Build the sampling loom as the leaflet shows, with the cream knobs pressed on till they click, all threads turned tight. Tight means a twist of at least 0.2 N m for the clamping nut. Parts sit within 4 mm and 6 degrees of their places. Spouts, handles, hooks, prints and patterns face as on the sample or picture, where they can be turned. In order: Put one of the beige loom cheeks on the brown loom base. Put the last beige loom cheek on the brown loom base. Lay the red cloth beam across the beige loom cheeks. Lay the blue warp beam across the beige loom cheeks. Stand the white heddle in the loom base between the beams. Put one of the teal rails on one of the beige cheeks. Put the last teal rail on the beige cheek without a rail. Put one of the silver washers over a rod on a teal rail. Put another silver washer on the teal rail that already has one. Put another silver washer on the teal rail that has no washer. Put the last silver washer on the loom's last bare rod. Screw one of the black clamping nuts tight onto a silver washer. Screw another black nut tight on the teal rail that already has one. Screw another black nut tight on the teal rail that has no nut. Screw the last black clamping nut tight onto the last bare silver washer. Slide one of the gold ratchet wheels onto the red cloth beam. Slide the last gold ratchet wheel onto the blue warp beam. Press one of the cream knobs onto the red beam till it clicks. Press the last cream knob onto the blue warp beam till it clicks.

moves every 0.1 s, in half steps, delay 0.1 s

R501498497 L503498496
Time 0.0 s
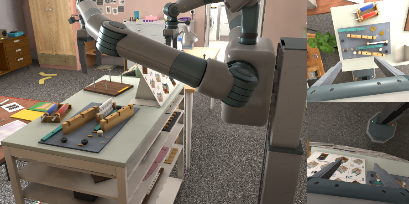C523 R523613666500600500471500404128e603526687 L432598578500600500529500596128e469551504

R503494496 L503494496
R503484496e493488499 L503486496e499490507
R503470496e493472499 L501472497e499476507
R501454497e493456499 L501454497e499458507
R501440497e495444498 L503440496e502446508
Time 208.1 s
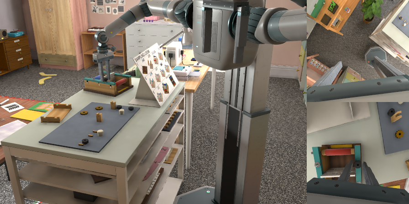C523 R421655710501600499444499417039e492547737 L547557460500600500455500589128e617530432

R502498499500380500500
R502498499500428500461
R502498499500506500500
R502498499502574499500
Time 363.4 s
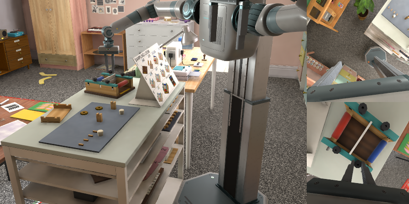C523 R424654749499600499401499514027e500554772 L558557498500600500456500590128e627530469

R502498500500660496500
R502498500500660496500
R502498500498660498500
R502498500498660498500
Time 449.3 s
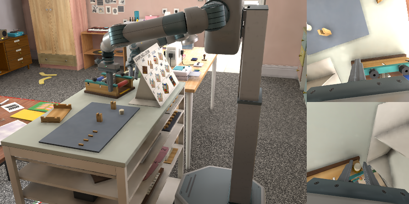C523 R462666741498562421576450459040e546598794 L432665689500600500412500548000e461568614

hold
hold
R503482514 L495496480
R504466530502498500500 L485494463
R505434542506492506500 L476488435
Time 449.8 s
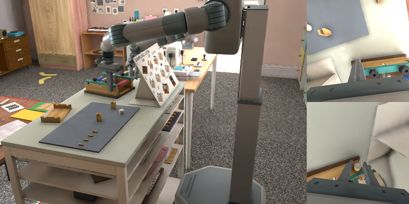C523 R462665742498561421576450459040e546598794 L432665688500600500412500548000e461568614

R504408536513484511500 L470480412
R503390518517474519500 L466472388
R500382500522468523500 L461466370
R496386476526464526500 L460462358
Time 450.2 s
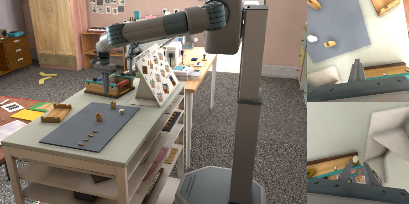C523 R462652747500566425583458463040e546591799 L427663675500600500412500547000e460566604

R493392460526464526500 L458462352
R488402441526464528500 L458460352
R483412425526464528500 L458460352e513470401
R478422409526462528500 L456460353
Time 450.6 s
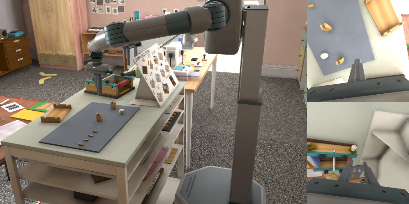C523 R461636742503576435593474475040e544581801 L420657653500600500412500548000e461562586

R475430395526462528500 L458462352
R472436388526462526500 L456460353
R472440382526462526500 L458460352
R472442382526462526500 L458460352
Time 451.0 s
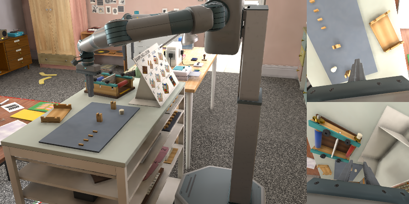C523 R457626726503585447599491492040e535573797 L413651631500600500412500548000e465558570

R472444382526464528500 L458460352
R476448379526464528500 L458460354
R478452379526464528500 L458460354
R482458377526462528500 L458460354e523482454
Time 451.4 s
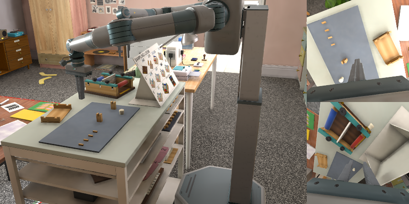C523 R452618708500592460599505511040e523566787 L406646609500600501412500548000e469555557

R486462377526462528500 L458460354
R492468374526462528500 L459460360
R496472374526462528500 L463462368
R501478372526462528500 L469468390
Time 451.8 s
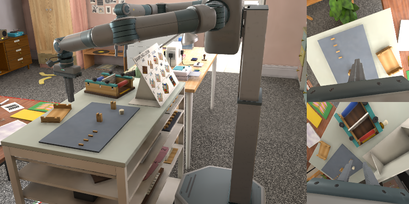C523 R449613689493596472593516532040e512558774 L399640587500600501412500548000e473552550

R503482371526464528500 L478474415
R507488369526464528500 L486482447
R511490367526464528500
R513494367526462528500
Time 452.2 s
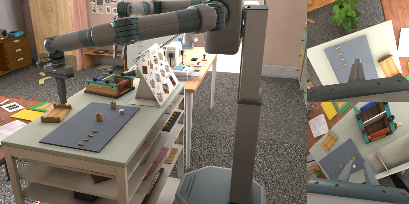C523 R449610669483597484582523552040e503552758 L395637574500600501412500548000e475552547

R515496367524462528500
R515500369524462528500
R514506375524462528500
R512518387526464528500
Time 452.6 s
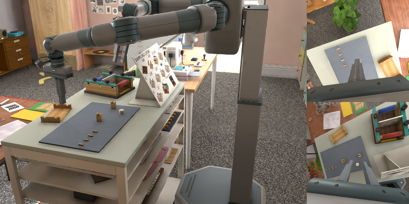C523 R451610649471595492566526570040e497548738 L395637573500600500412500548000e475551547

R511532401526464528500
R509550421526464528500
R506568437524462528500
R501588458524462528500
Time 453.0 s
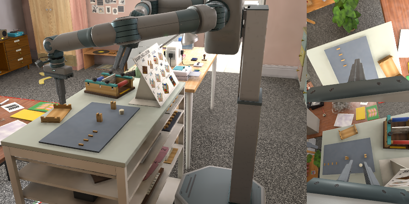C523 R452616634458591499548523585040e495546720 L395637573500600500412500548000e475551547

R500604474526462528500
R499618486526462528500e503548458
R500626494526462528500 Le497502508
R498632498526462528500
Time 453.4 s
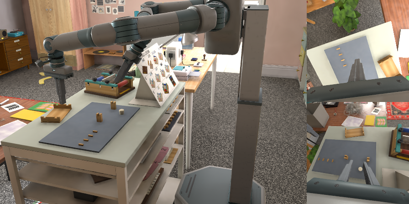C523 R452632629446584501527516595040e495552711 L395637573500600500412500548000e475551547

R498630500526462528500e512588471
R500624502524466526500e515604483
R500610502520470523500e517602487
R500584502515478517500e515580491
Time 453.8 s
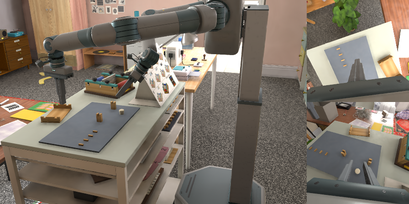C523 R451652629434575500507506600040e497563706 L395637573500600500412500548000e475551547

R502560500511484511500e516566495
R502538500e512552501
R504524500e510542505
Re508532505
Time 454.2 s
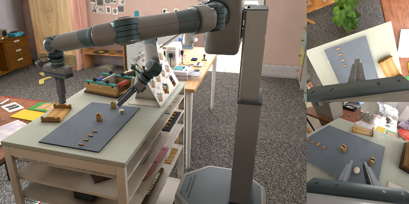C523 R451661629429571499498500600040e499574705 L395637573500600500412500548000e475551547

hold
hold
hold
R502498502
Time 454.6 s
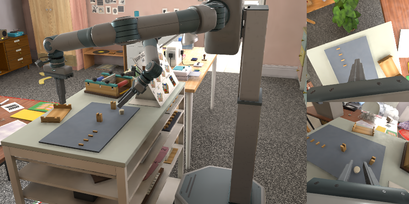C523 R451663629429571499498500600040e500578706 L395637573500600500412500548000e475551547

hold
hold
hold
R502498504 L504496504
R502498506 L504496506
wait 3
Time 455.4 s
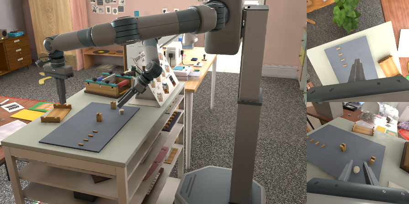C523 R451663629429571499498500600040e500578707 L395637574500600500412500547000e475551547

hold
R504516500
R504532500
R504546500
R504546502
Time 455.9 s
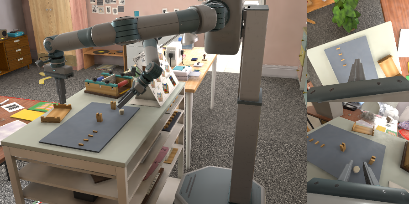C523 R451665629429571499498500600040e500579707 L395637574500600500412500548000e475551547

R504538502
R504528502
hold
hold
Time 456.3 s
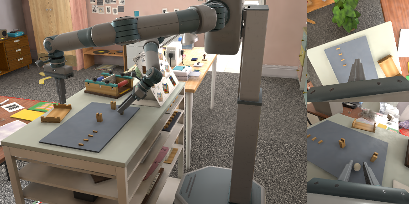C523 R451671629429571499498500600040e502584705 L395637574500600500412500548000e475551547

hold
R502498502500500500460
R502498502
hold
